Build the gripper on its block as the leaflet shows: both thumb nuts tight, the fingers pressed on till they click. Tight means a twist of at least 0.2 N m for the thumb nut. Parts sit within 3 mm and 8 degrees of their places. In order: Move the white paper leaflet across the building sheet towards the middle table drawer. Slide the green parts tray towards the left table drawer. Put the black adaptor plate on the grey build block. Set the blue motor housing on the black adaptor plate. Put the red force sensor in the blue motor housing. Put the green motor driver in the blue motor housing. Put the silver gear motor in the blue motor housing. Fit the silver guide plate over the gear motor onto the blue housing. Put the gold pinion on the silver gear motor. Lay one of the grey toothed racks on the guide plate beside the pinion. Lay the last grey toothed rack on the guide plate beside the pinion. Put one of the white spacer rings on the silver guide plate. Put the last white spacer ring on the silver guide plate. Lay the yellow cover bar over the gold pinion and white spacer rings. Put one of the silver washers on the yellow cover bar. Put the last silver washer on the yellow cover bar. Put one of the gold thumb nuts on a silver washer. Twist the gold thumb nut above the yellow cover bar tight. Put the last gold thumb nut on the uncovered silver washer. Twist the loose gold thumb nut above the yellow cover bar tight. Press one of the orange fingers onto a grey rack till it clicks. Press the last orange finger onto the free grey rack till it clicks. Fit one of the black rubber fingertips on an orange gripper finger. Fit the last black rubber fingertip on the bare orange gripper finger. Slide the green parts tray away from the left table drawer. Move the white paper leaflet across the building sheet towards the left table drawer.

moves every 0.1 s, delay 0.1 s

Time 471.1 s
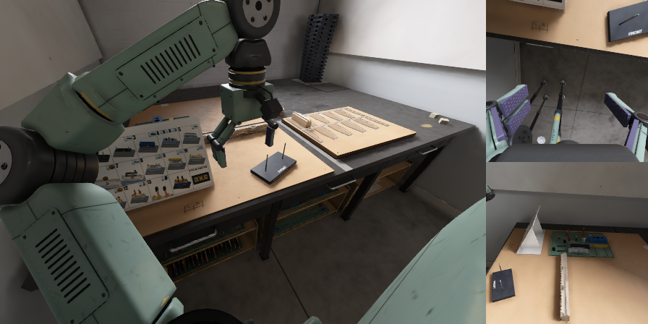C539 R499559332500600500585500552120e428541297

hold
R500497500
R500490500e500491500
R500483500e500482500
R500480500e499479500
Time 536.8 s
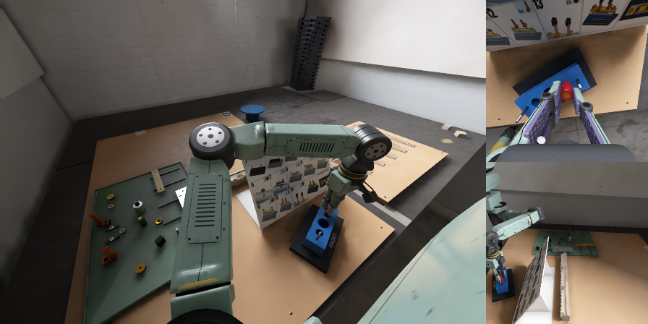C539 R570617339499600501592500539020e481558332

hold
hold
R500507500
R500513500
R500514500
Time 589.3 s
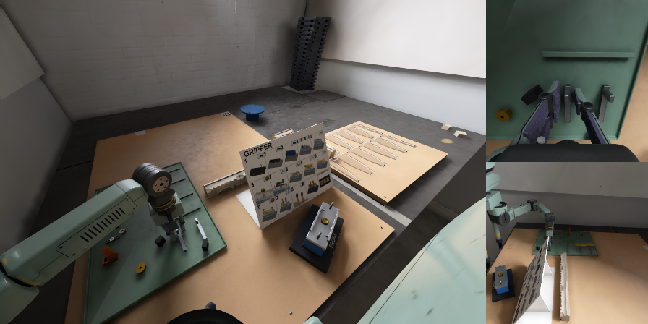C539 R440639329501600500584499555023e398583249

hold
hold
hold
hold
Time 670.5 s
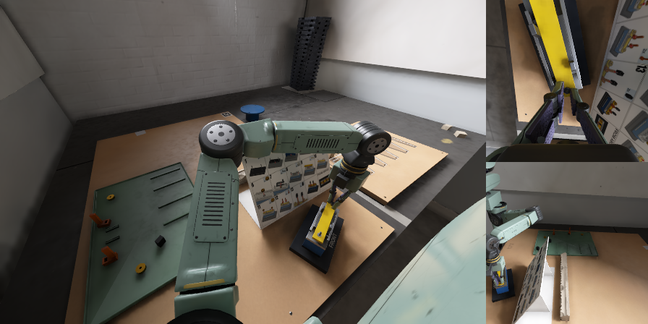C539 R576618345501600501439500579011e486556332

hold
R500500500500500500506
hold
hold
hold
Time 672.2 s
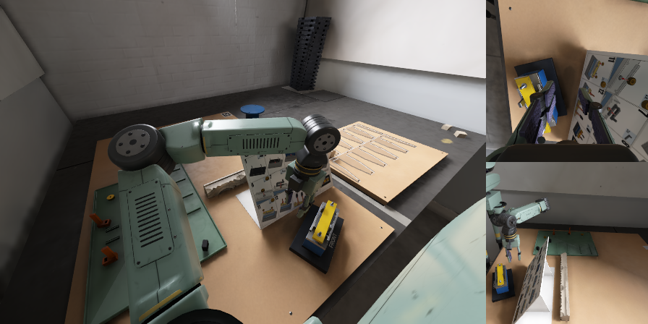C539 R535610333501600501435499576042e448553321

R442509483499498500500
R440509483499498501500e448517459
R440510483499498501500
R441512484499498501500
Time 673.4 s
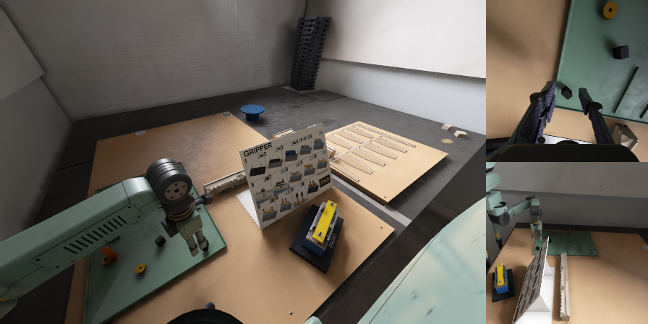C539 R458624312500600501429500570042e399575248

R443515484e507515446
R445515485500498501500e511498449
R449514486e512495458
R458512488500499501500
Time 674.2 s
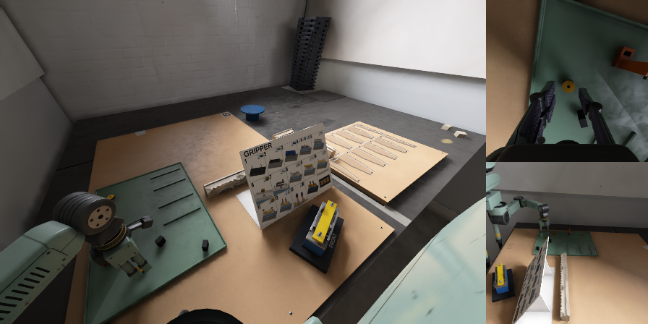C539 R421634301500600501426500567042e405582213

R500500500
hold
hold
hold
R500506501
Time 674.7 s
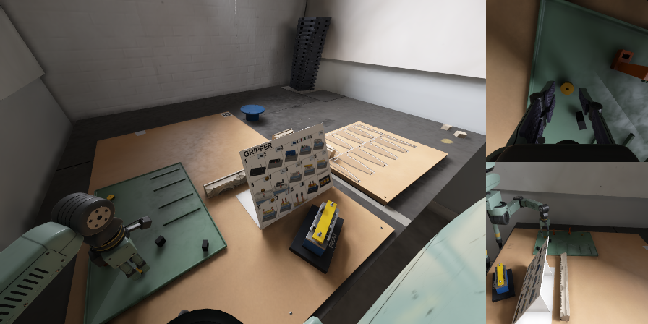C539 R421635301500600501426499567042e405582212

R500511501499501500500
R500512501
R500510500
R500507500
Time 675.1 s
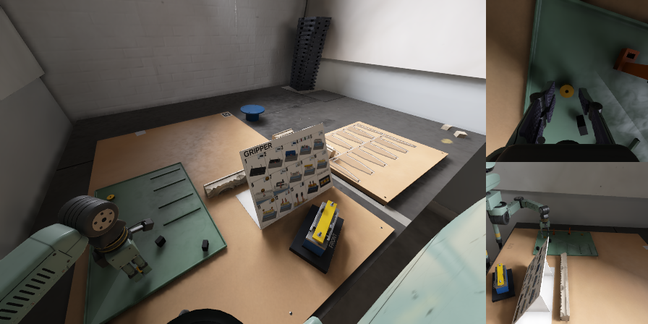C539 R421638301500600499426500567042e405584213

R500505500
R500503500
hold
hold
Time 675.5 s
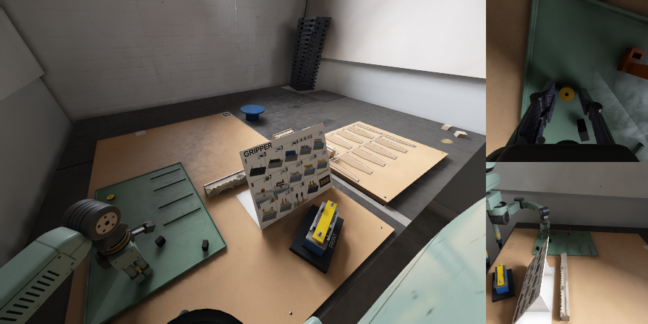C539 R421641301500600500426500567042e405585213

R500500500500500500471
hold
hold
hold
hold
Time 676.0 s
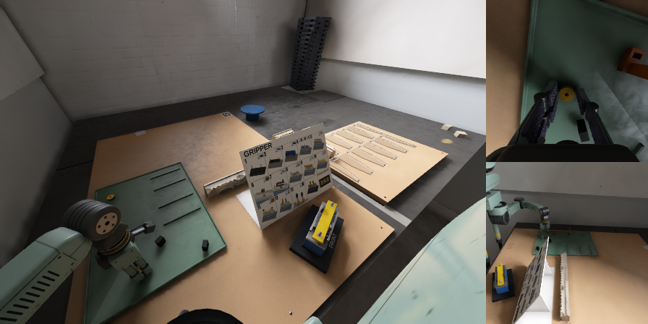C539 R421641301500600500426500567030e405585213

hold
hold
hold
hold
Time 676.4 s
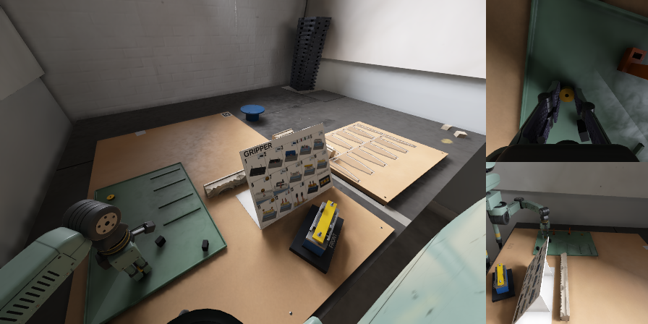C539 R421641301500600500426500567024e405585213

hold
R501490500
R502480500
R510473501500497500500
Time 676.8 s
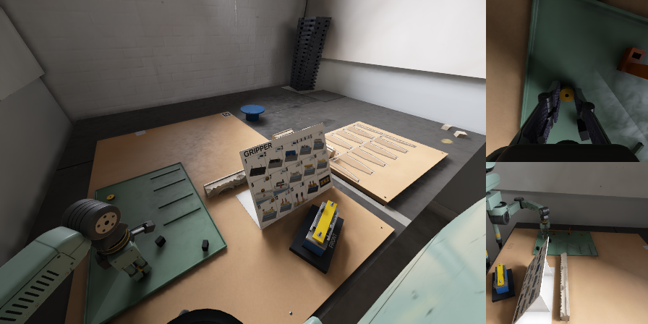C539 R421639301500600500426500567024e405584213

R522471502500494499500
R536476504500491499500
R547482506500489500500
R551487506500488500500
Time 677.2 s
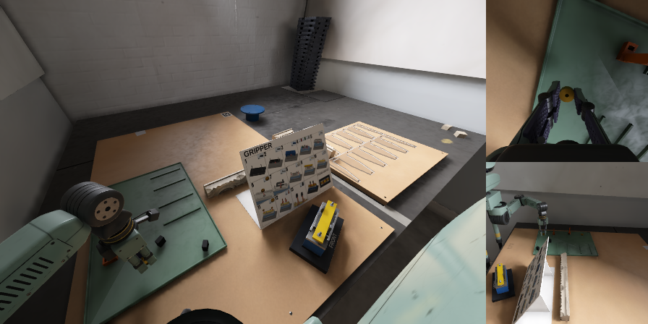C539 R431627302500600500421500561024e404577217

R552488505500487499500
R553488506500487499500
R552489506500487499500
R553489508500487499500
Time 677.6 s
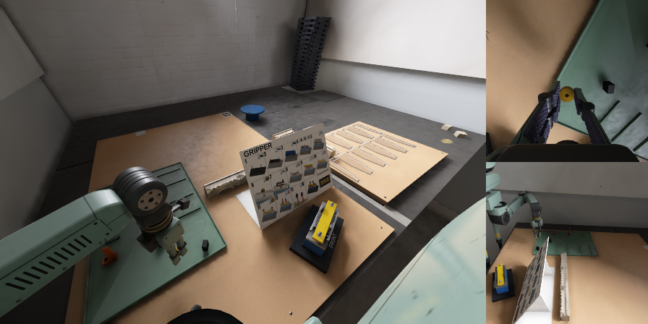C539 R453622305499600500411499545024e402566231

R554489509500487498500
R554490507500487498500e510481558
R554491505500487499500e511491563
R554492505500487499500e515496567
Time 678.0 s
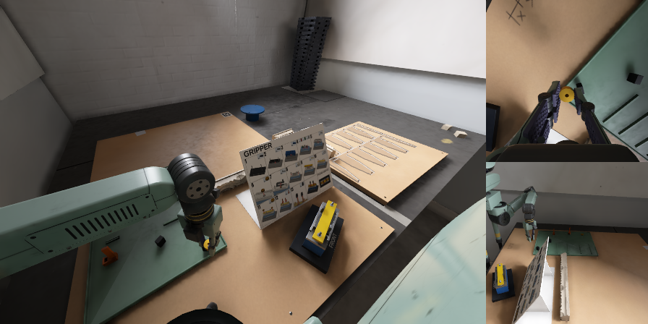C539 R476617308499600500404499526024e404554254

R554492506500486499500e522498569
R554493506500487499500e527505571
R555493506500487499500e535504569
R553494507500487499500e540502561
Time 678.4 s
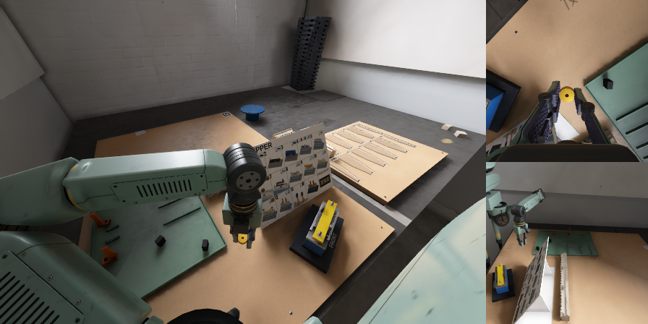C539 R500613311499600500400499506024e414552285

R554495506500487499500e545503557
R554496506500487499500e549501550
R554496507501486499500e552502544
R552496506501487499500e551502536
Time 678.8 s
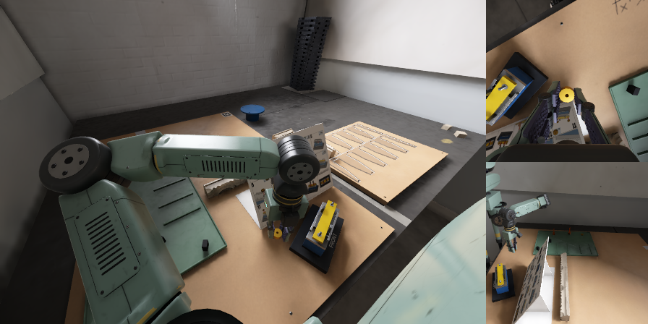C539 R524611313500600499401499486024e434553311

R552496506500487499500e553504532
R547498506500488499500e548507526
R539500505501490499500e539504517
R525503503501494499500
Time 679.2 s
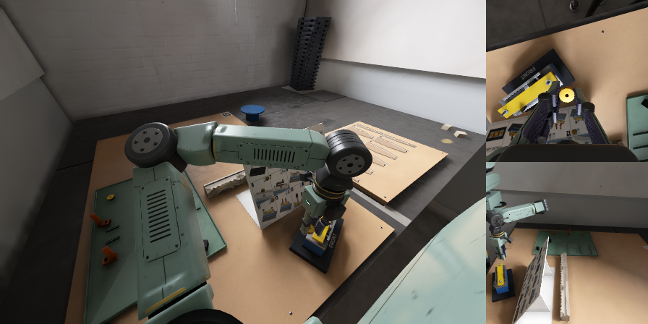C539 R546610316500600499405499467024e456554325

R513504502500497500500
R505503502
hold
R500500500501500499500
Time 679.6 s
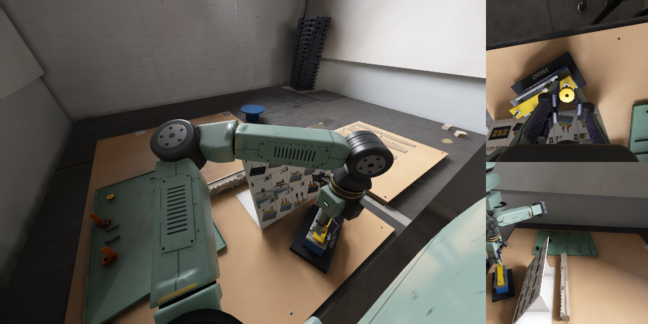C539 R554611317499600499408499462024e464554328

hold
R500500500500500500500
hold
hold
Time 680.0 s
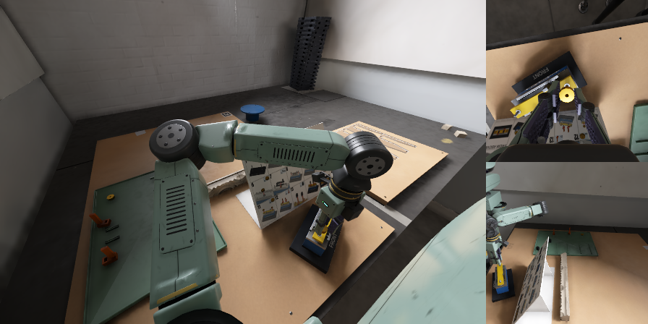C539 R554611317500600500408500462024e464554328

R501503499
R501506499
R501506499
R500505499
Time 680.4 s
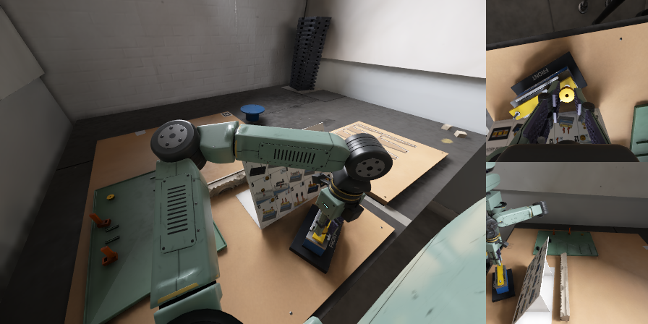C539 R554612316500600500408500462024e464554328

R500504500
R500504500
hold
hold
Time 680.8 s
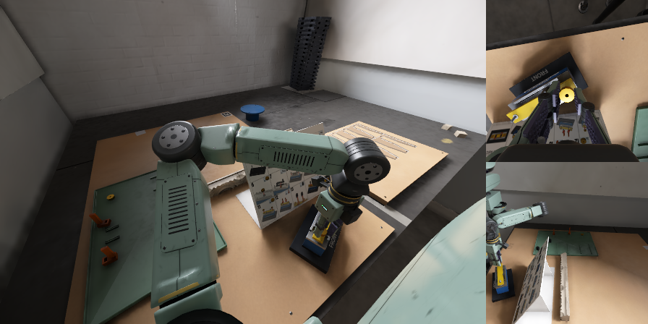C539 R554614316500600500408500462024e464555328

hold
R500501501
R500503501
R500504500
R500504500501500500500
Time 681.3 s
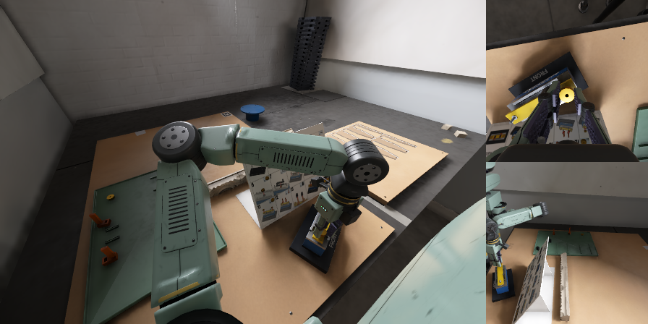C539 R554615316500600500408500462024e464555329

R500502500
R500502500500504500500
R500502500500523500500
R500502500500544500500
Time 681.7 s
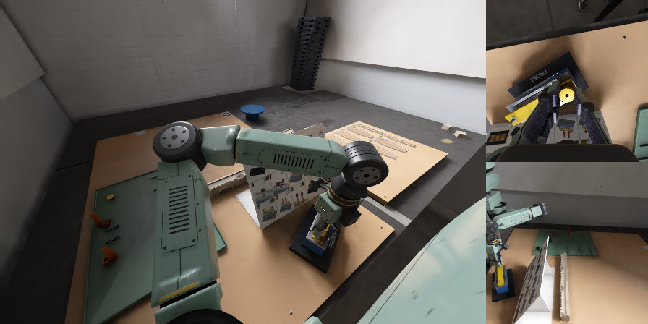C539 R554616316500600500407500464024e465556329

R499502500500554501500e502523508
R499502501500557501500
R499502501500556501500
R500502501500556501500
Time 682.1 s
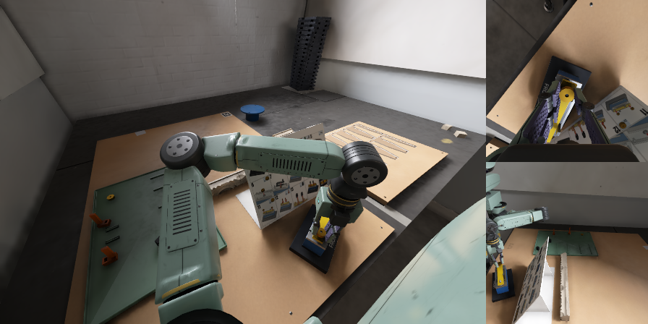C539 R554616316500600501407500536024e465564331

R500502501500556501500e502510503
R500502501500556501500e500502501
R500502501501556501500
R500502501501556501500e501500500
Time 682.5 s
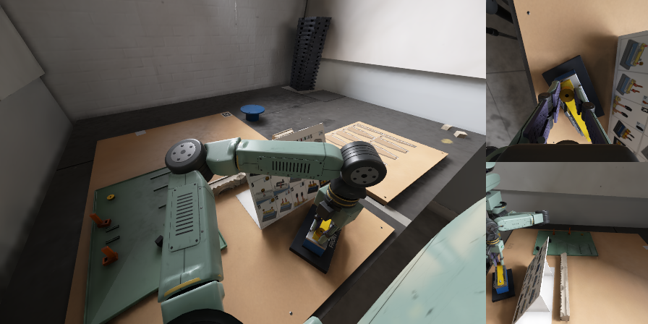C539 R554616317500600501465499594024e466568333

R500502501500556501500e499496499
R500502501500555501500
R500501501500556501500e500500500
R500501501500556501500e500499500
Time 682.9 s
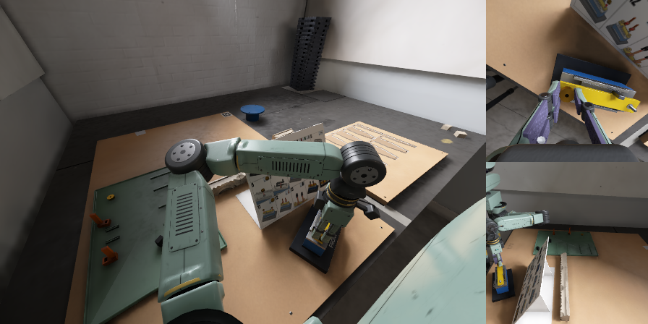C539 R554616317500600501547499588024e466569333

R501501501501557500500
R501501501500556501500e500498500
R501501501500556501500
R501501500501556500500e501505501
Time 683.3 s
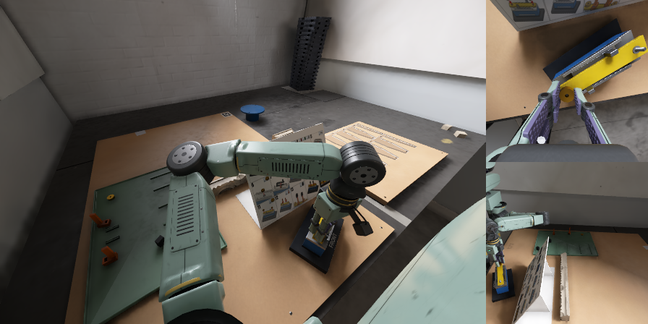C539 R554616317500600501597500524024e466569333

R501501500501555500500e500496499
R501501500500554501500
R501501500500555501500e502506502
R500501500501556501500e500495499
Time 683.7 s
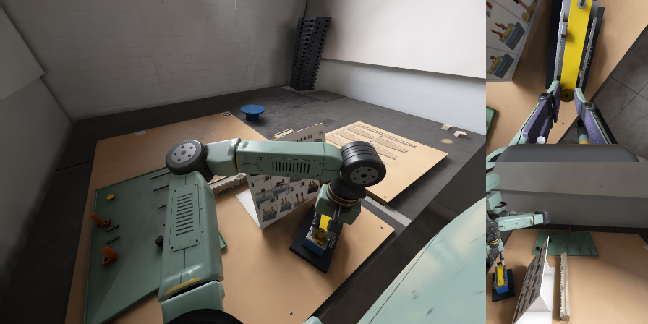C539 R554616317501600501583500444024e466570333

R500501500501556500500
R500501500501552501500
R500501500501532501500
R500501500500512500500
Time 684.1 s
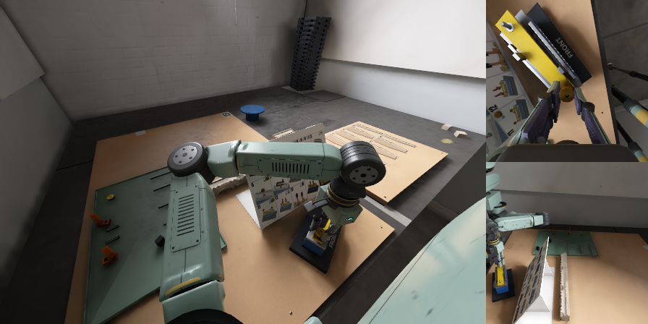C539 R554616317501600500515500401024e467571333

R500501500500502500500
hold
R500501500500499500515
R500501501500499500506
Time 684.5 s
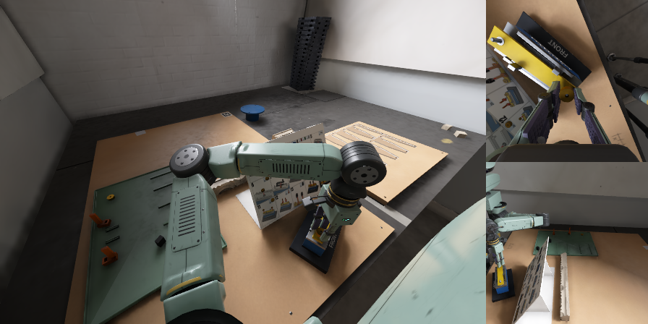C539 R554616317500600500504500400024e467572333

hold
hold
R500500499500496500500
R500500500500476500500
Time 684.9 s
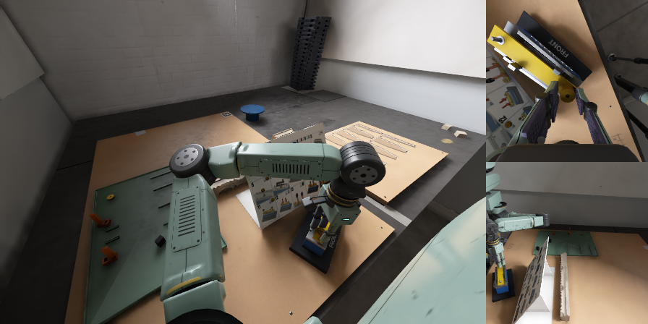C539 R554616317500600500505500400030e467572333

R500500500500454500500
R499500500500444500500
R499500500500442499500
R500500500500443499500
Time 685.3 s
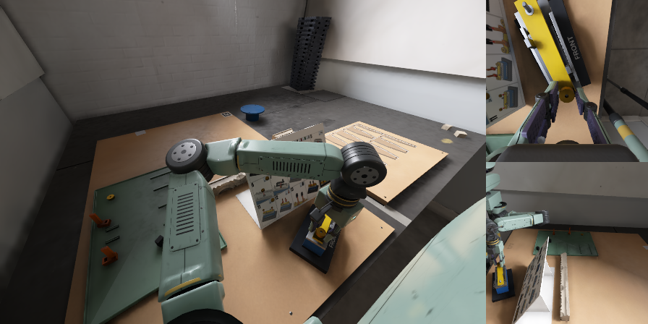C539 R554616317500600501560500420030e466567332

R500501500500443500500
R500500500500442500500
R500500500500443499500
R500500500500443499500e498492497
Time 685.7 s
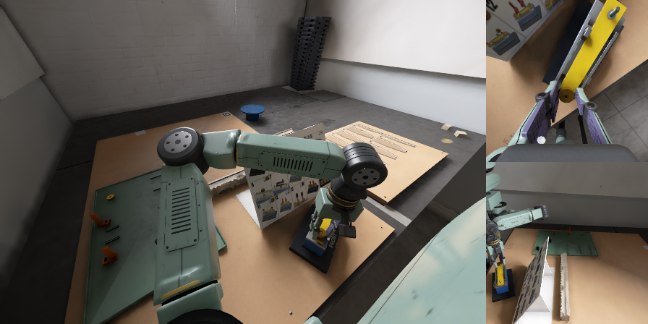C539 R554617317500600501600500495030e465558330

R499500500500442499500e499495498
R500500500500442499500e500503501
R500500500500442499500
R500500500500443499500e500501500
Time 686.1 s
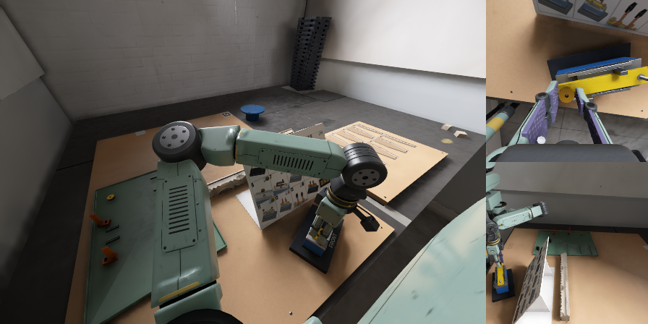C539 R554617317500600502567499574030e465556329

R499499500500443500500e500501501
R500500500500442500500e501504502
R500500500500442499500e500500500
R500500500500442499500e499498499
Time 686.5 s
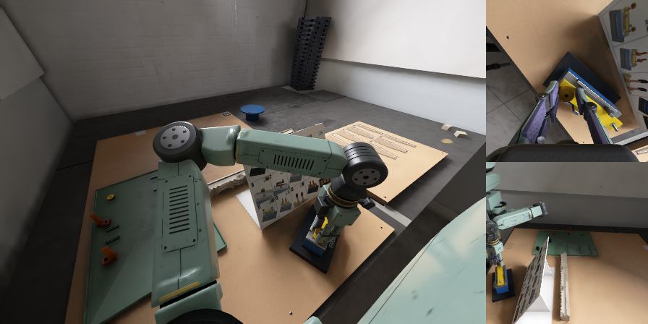C539 R554616317499600501486499599030e465556329

R499500500500442500500e499500500
R500501500500443500500e500502501
R500500500500442499500e499500500
R500500500500441499500e499500500
